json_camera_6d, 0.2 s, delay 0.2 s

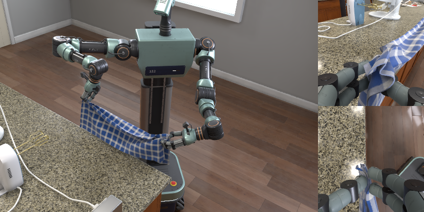R -370 -38 1693, -37 61 71, 56 -47 69, 0, tips 0 -13 145, 12 4 146, -12 4 146. L 27 164 1497, -96 24 15, -2 -57 82, 0, tips 0 10 146, 12 -7 148, -12 -5 147. Camera 2061, 6 -82 -56
{"right": {"position": [-0.370, -0.038, 1.693], "rotation": [-0.747, -0.644, 0.165, 0.556, -0.468, 0.687], "gripper": 0.000, "thumb": [0.000, -0.013, 0.145], "index": [0.012, 0.004, 0.146], "middle": [-0.012, 0.004, 0.146]}, "left": {"position": [0.027, 0.164, 1.497], "rotation": [-0.284, -0.785, -0.551, -0.018, -0.570, 0.821], "gripper": 0.000, "thumb": [0.000, 0.010, 0.146], "index": [0.012, -0.007, 0.148], "middle": [-0.012, -0.005, 0.147]}}

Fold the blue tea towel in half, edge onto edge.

{"right": {"position": [-0.369, -0.038, 1.695], "rotation": [-0.746, -0.645, 0.165, 0.556, -0.467, 0.688], "gripper": 0.000, "thumb": [0.000, -0.001, 0.140], "index": [0.012, -0.005, 0.142], "middle": [-0.012, -0.005, 0.142]}, "left": {"position": [0.028, 0.165, 1.496], "rotation": [-0.284, -0.785, -0.550, -0.018, -0.569, 0.822], "gripper": 0.000, "thumb": [0.000, -0.007, 0.139], "index": [0.012, 0.008, 0.142], "middle": [-0.012, 0.007, 0.141]}}
